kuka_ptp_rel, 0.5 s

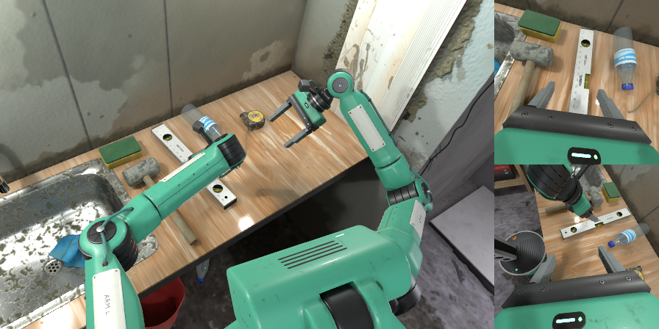R joints 30 60 -1 101 102 -97 121, 545 -414 1132, 22 64 -73, 98 -15 16, 85. L joints 78 -14 -88 66 -142 87 85, 671 -213 1003, 63 7 -77, 9 -100 -2, 85. Torso joints 690. Camera 38 177 1925, 45 -43 -78, -59 -80 10

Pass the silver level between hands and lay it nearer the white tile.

R: PTP_REL {A1 -0.08, A2 -0.02, A3 0.08, A4 0.03, A5 -0.02, A6 -0.01, A7 -0.01}
L: PTP_REL {A1 -0.57, A2 -2.19, A3 -0.61, A4 -3.19, A5 -0.77, A6 -1.03, A7 0.45}
